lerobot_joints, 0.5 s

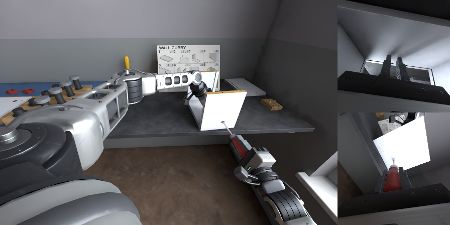R joints 33 11 -58 84 18 -3 115, 519 131 841, 59 80 1, 13 -11 99, 27. L joints 80 44 -87 54 106 -54 -38, 649 312 834, 44 -35 -83, 65 76 3, 15. Torso joints 324. Base. Head 46 35. Camera 98 61 1214, 57 58 -57, 71 -70 0
{"right_j1.pos": 33.2, "right_j2.pos": 11.2, "right_j3.pos": -58.4, "right_j4.pos": 84.0, "right_j5.pos": 18.4, "right_j6.pos": -3.2, "right_j7.pos": 114.8, "right_grip.pos": 24, "left_j1.pos": 80.4, "left_j2.pos": 44.1, "left_j3.pos": -87.2, "left_j4.pos": 53.9, "left_j5.pos": 106.1, "left_j6.pos": -53.5, "left_j7.pos": -38.5, "left_grip.pos": 14, "t1.pos": 323.7, "forward.pos": 0.0, "left.pos": 0.0, "turn_left.pos": 0.0, "pan.pos": 45.5, "tilt.pos": 35.3}

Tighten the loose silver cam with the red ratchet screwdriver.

{"right_j1.pos": 33.4, "right_j2.pos": 11.3, "right_j3.pos": -58.4, "right_j4.pos": 84.2, "right_j5.pos": 22.1, "right_j6.pos": -3.6, "right_j7.pos": 117.2, "right_grip.pos": 15, "left_j1.pos": 80.2, "left_j2.pos": 44.0, "left_j3.pos": -86.6, "left_j4.pos": 53.8, "left_j5.pos": 105.9, "left_j6.pos": -53.8, "left_j7.pos": -38.5, "left_grip.pos": 16, "t1.pos": 322.9, "forward.pos": 0.0, "left.pos": -0.1, "turn_left.pos": 0.0, "pan.pos": 45.5, "tilt.pos": 35.3}
